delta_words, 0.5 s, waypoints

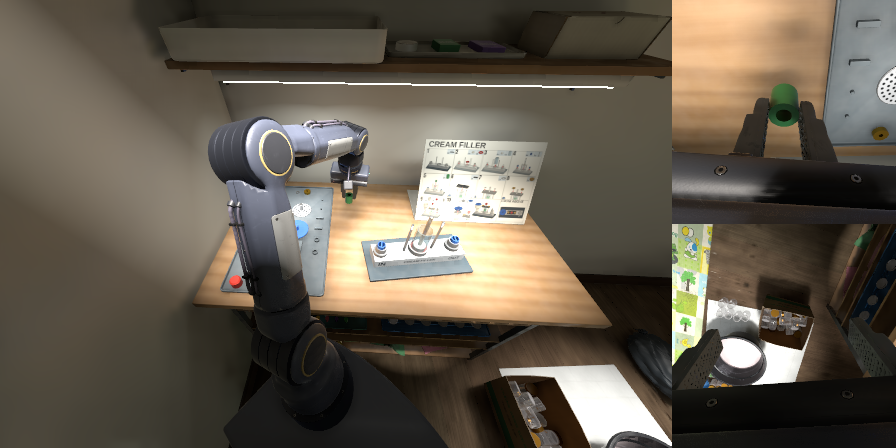R 493 406 -55, 0 100 0, -32 0 95, 110. L 44 487 586, 3 98 20, -98 -1 19, 25. Base. Head 43 47. Camera 647, 0 73 68, 100 0 0

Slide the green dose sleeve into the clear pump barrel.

R right 0 L right 157 up 68 near 105 cw 27 close 4
